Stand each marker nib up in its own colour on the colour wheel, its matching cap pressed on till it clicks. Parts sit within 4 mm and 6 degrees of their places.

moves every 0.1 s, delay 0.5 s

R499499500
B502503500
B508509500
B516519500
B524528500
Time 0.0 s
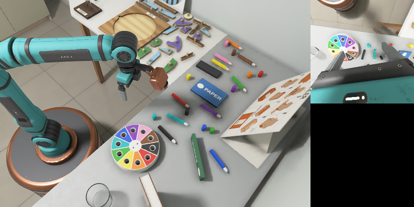C557 R477695397500600500539500592110

B530536500
B536543500
B540547499
B542549499
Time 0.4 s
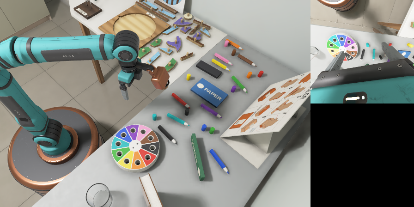C557 R479695398500600500539500592110

B542550500
B541549500
B538546500
B534540500
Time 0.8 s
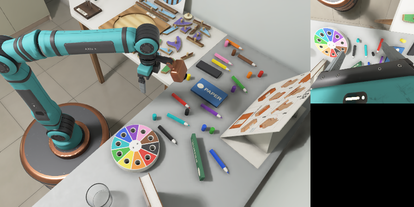C557 R499695408500600500539500592110

B528534500
B521526500
B514517500
B507507500
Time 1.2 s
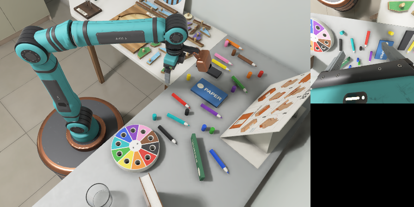C557 R524695421500600500539500592110

hold
hold
R499499500
hold
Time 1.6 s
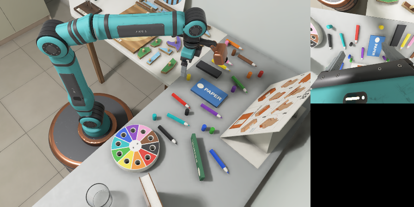C557 R539695429500600500539500592110

hold
hold
R499504498501501501460
R498510496501503502460
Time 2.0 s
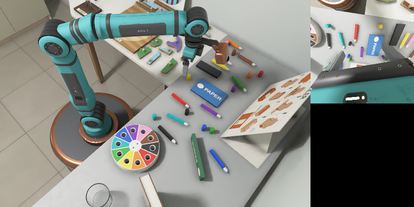C557 R540695429500600500539500592110

R498523493503506504460
R497534490504509505460
R497547486505512508465
R497555483506514509500
R497561481507516510500
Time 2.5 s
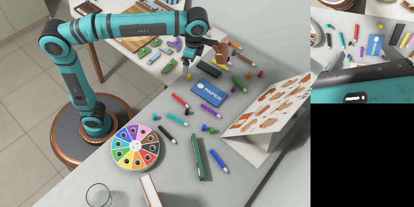C557 R540695429500600500539500592106

R496562481507516510500
R496557482507515509500
R497551484506513509500
R497543487505511507500
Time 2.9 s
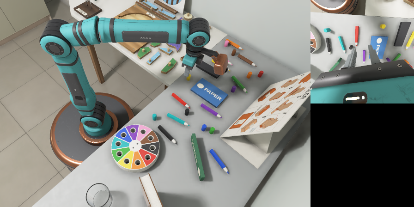C557 R540705426494600504547499588033

R498534490503509506500
R498524492502507504500
R498515495
R498508497501502501500
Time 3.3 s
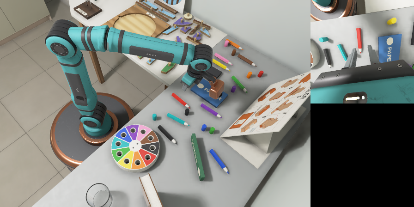C557 R539726420484598514562498578033

R499503499
hold
hold
hold
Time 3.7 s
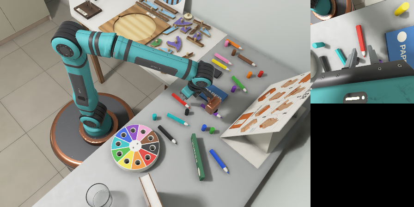C557 R539739416479595521571500570033

hold
hold
R499498500
R498498500
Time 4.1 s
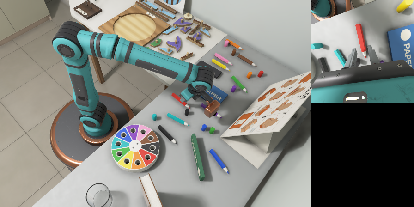C557 R539741415478595522572500569033

hold
R498498500
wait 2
R499508500
R499517500
R500525499
R499527500
R500524500
R499518500
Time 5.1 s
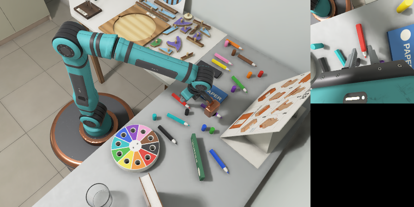C557 R538741415478595522572500569033

R499511500
hold
hold
hold
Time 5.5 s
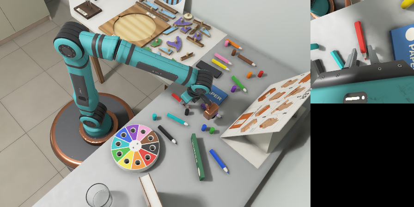C557 R539748415478595522572500569033

hold
R499499500500500500481
hold
hold
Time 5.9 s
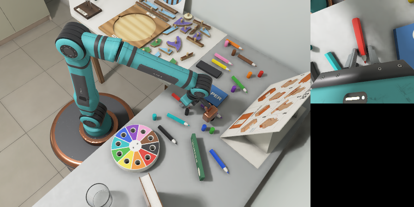C557 R539753415478595522572500569033

hold
hold
R499499500500500500493
R499496500500500500504
R499490500
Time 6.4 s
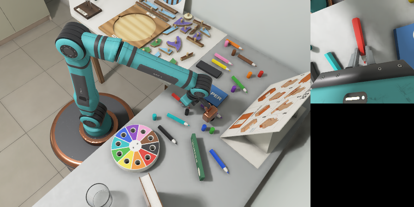C557 R538753415478595522572500569019

R499480501499500499500
R498469502498501499500
R496462501494503498500
R493458497489505497500
R489459490485507496500
R485463481481509495500
R482469472480510494500
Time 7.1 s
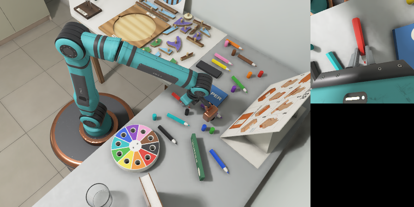C557 R539750415478595522572500569019

R480474467478510494500
R479477463478510494500
R478480462478510494500
R478482460478511494500
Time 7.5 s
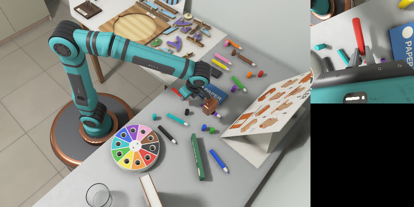C557 R537738415482597513576505565019

R477483459477511494500
R477484459477511494500
R476485459477511494500
R476486458477510494500
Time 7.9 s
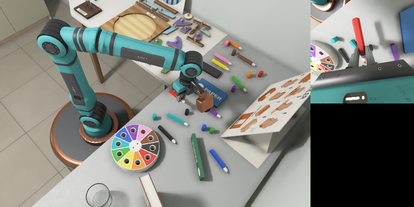C557 R531729405489599492583514554019

R476486458477510494500
R476487458478510495500
R476488459478511495500
R476489458478511495500
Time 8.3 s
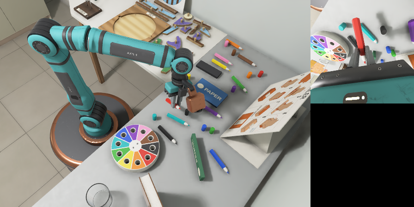C557 R524723391494595469590519539019

R475490458477511494500
R475492458477511494500
R475494459477511494500
R474497459478511495500
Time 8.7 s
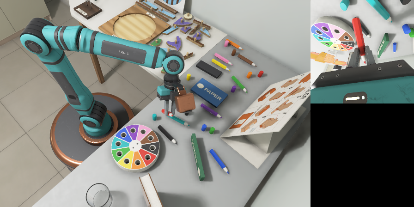C557 R516719378495584446595520523019

R474500460478511495500
R475503461478510495500
R476507464479510495500
R479510468482509495500
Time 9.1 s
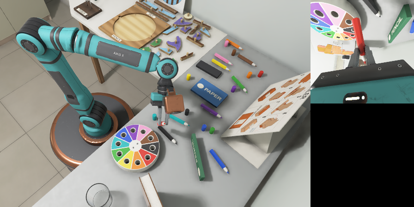C557 R509715364492569428598517505019

R482511474485507496500
R486510480489505497500
R490508487492504498500
R494505492
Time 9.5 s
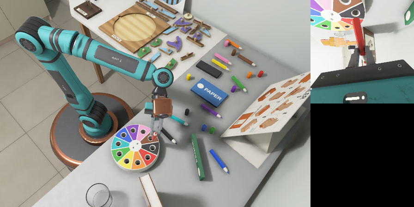C557 R501715350486550415599510490019

hold
hold
hold
hold
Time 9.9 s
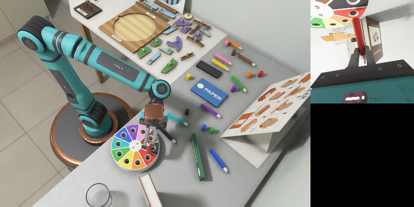C557 R495719341481535408598502480019

R498502501
R498504501
R498508501
R498510500
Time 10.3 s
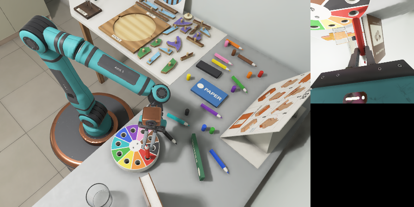C557 R493720339479531407598500478019

R499512500
R499514500
R499516501
R499519500
R499518501
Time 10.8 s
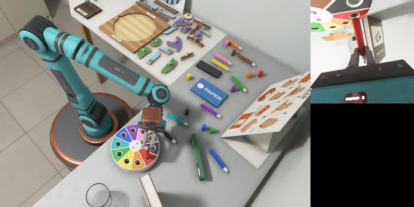C557 R493722339479531407598500478019

R499516501
R499511501
hold
R499501500
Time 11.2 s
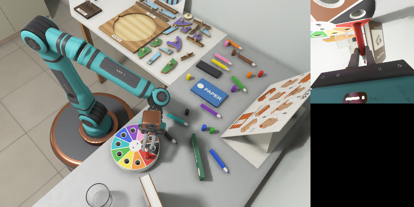C557 R493727339479531407598500478019

hold
hold
R499499500500501500515
hold
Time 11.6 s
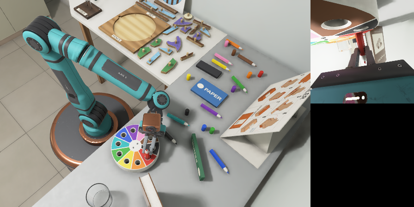C557 R493732339479531407598500478019

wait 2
R500498503
R501496508
R505493516501499500500
R510489523503499500500
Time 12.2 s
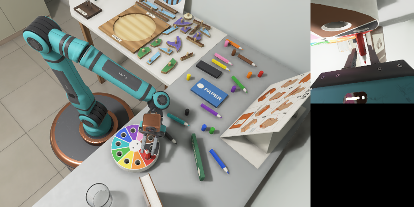C557 R493732339478531408597500477034

R520488525507498501500
R530490523513496502500
R539493516517494502500
R543496509521492502500
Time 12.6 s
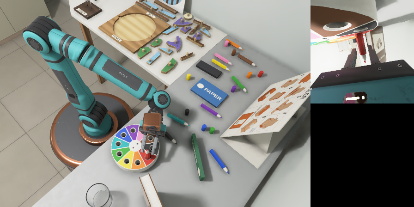C557 R494732341478532408597500477034

R545498503522491503500
R545499499523491503500
R545501496523491503500
R544502494523491502500
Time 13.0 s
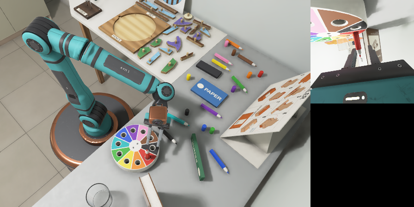C557 R500729348480539410598504480034

R543502493523490502500
R542502492522490502500
R542503492522490503500
R542504492522491503500
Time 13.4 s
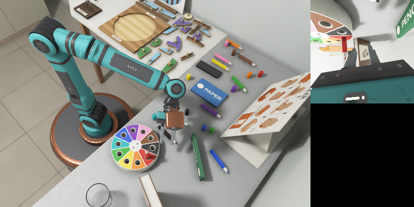C557 R515728349486560421599511491034

R542504491523491503500
R541504491523491502500
R540504491523490502500
R539505492523490502500
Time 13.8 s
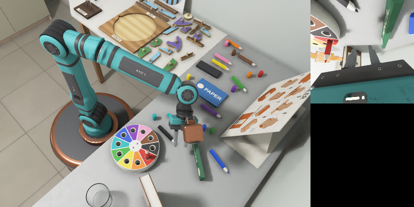C557 R530730346491578439599515505034

R539507492522490502500
R538508491522491503500
R537510491523491503500
R536512491523491503500
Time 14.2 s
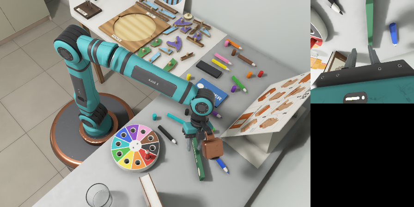C557 R544731344493591460597516520034

R533514491522491502500
R530514492520492502500
R525513493518493502500
R520512494515494502500
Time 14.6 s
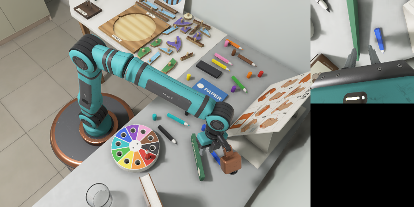C557 R557734341493598484593512534034

R515509496511495501500
R510506498508497500500
R506503499
hold
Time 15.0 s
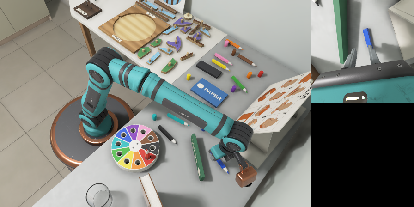C557 R568739338490599508589505545034

R500500500501500500500
hold
hold
hold
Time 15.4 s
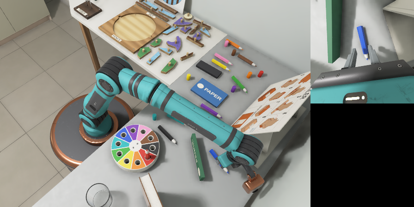C557 R573742336488597520586500550034

R500498501
hold
R500503501
R500511501
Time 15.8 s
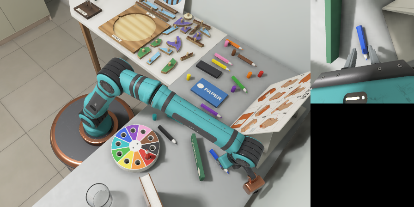C557 R574742336488597521586500550034

R500518502
R500523502
R499522502
R499518501
R499512501
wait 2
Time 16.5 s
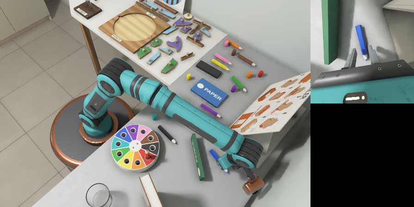C557 R574745336488597521586500550034

hold
R499499501
hold
hold
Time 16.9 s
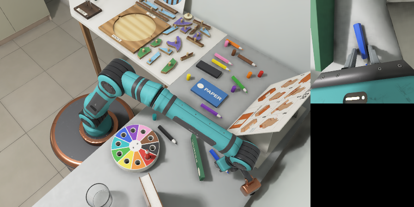C557 R574752336488597521586500550034

hold
hold
hold
hold
R500499501500499500480
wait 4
R499498501500500500493
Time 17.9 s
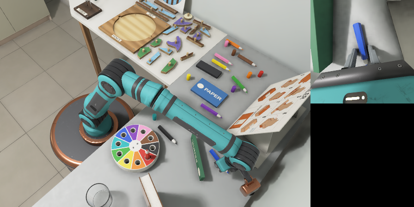C557 R574753336488597521586500550034

R499495501500500500504
R499490501
R497480502499501500500
R494469503497502500500
R485458506494503500500
R474451509490505501500
R464450512486507501500
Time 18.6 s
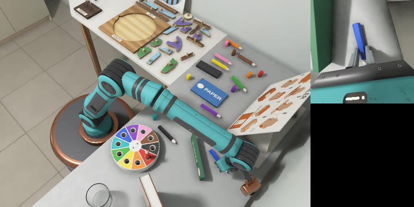C557 R574753336488597521586500551019

R456454513483509501500
R452461514480510501500
R450470514479511502500
R450476513479511501500
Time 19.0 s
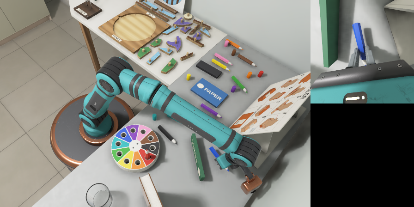C557 R572745337488597519587501549019

R451482512479511501500
R451485512478511501500
R451487512478511501500
R451488512478511501500
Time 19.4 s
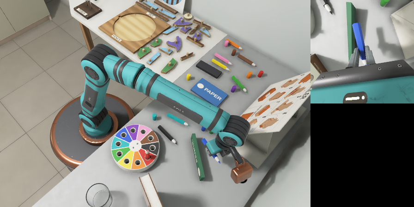C557 R559730341488599503591510540019

R451490513479511501500
R451491513479511501500
R451492513478511501500
R450492512478511501500
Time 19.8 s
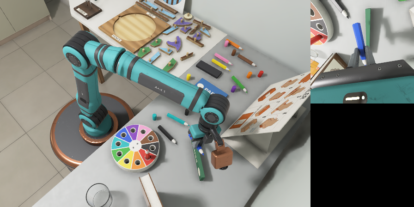C557 R543723345486597480595518524019

R450493513478511501500
R450494513479511501500
R451495513479511501500
R450496513479511501500
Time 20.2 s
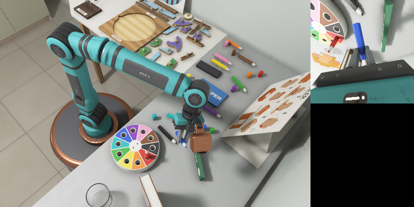C557 R527720349482589459597523507019

R450497514478511501500
R450498514478511500500
R450500514479511500500
R450502514479511501500
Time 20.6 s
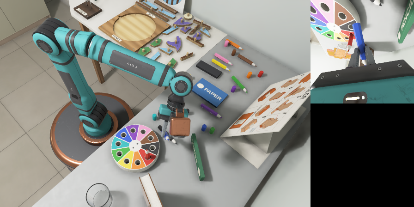C557 R511718353475577441597523489019

R450504515479511501500
R452506515480511501500
R455508514481511500500
R461509512484509501500
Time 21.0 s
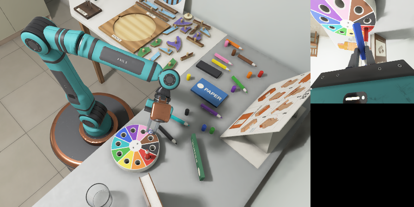C557 R495717357466560427594518472019

R468510511487508501500
R475509509490506501500
R482507506493504500500
R489504504496503500500
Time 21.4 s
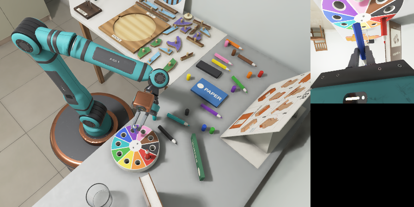C557 R479718361457541420590510457019

R494501502
R497500501
hold
hold
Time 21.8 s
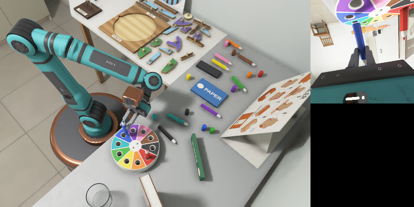C557 R467722365449527418585502448019

hold
R499502500
R499504500
R499507500
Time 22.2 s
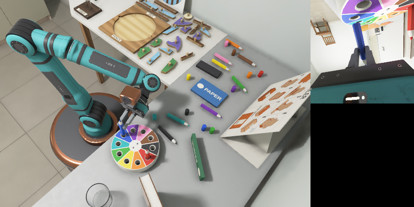C557 R465723366447524419584500446019

R499509500
R499512500
R499515501
R499517501
R499519501
R499518500
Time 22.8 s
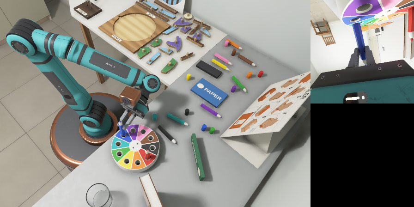C557 R464724366447524419584500446019

R499516500
R499511500
hold
hold
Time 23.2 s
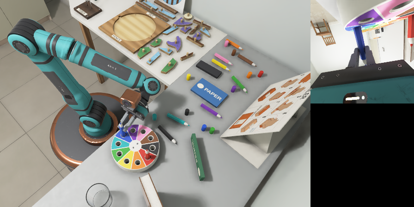C557 R464729366447524419584500446019

hold
hold
hold
hold
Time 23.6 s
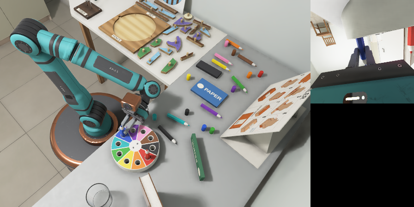C557 R464735366447524419584500446019

R499500500
hold
hold
R499500500500500500515
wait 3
R501498503
R503496507
R508493513501499500500
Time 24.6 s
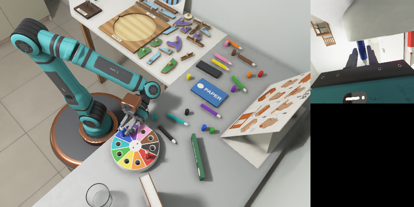C557 R464735366447524419584500446034

R512490520503497500500
R517490523507494501500
R521492523511491502500
R525494519515488503500
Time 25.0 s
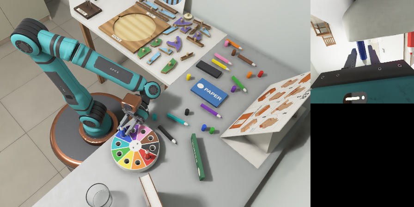C557 R465735366447524419584500446034

R527497515518486504500
R528499511519485504500
R528500509519485504500
R528501508519485504500
